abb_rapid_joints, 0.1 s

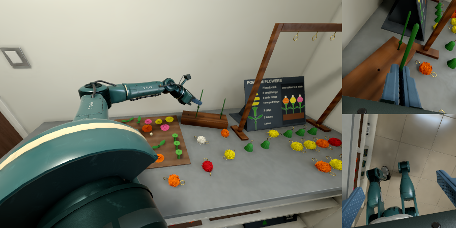R joints 144 35 -112 97 -47 97 -123, 388 -151 374, 0 0 -100, 0 -100 0, 110. L joints 76 84 -81 84 -58 33 -39, 567 494 174, 80 -30 -53, -34 -94 1, 4. Torso joints 347. Base. Head 55 32. Camera 81 73 496, 49 69 -54, 82 -58 0
T_ROB_R: MoveAbsJ [143.6,34.8,-111.6,97.1,-46.6,97.2,-123.3], vmax, fine, tool0;
T_ROB_R: g_MoveTo 110.0;
T_ROB_L: MoveAbsJ [75.9,83.8,-81.2,83.8,-57.6,32.7,-39.3], vmax, fine, tool0;
T_ROB_L: g_MoveTo 3.8;
Set_torso [346.9];
Set_base [0.0,0.0,0.0];
Set_head [54.7,32.4];

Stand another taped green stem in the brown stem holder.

T_ROB_R: MoveAbsJ [143.6,34.8,-111.5,97.2,-46.6,97.2,-123.3], vmax, fine, tool0;
T_ROB_L: MoveAbsJ [72.0,79.3,-79.1,78.4,-47.7,26.8,-49.5], vmax, fine, tool0;
T_ROB_L: g_MoveTo 1.0;
Set_base [0.1,0.1,0.0];
